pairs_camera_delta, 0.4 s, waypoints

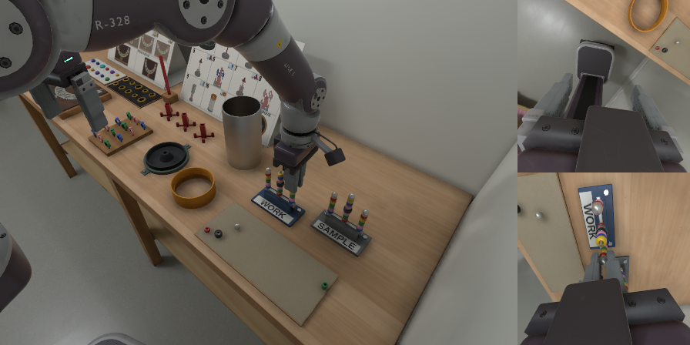R 76 23 671, 1 72 70, 61 -56 56, 12. L -318 -98 531, 1 71 70, 93 26 -27, 94. Base. Camera 592, -1 -71 -70

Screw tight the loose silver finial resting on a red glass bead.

R: position x=+0 y=+0 z=+1 rotation rx=+0.5 ry=+36.9 rz=+35.8 grip=-3 | L: position x=+0 y=+0 z=+0 | base forward=+0 left=+0 turn_left=+0.0
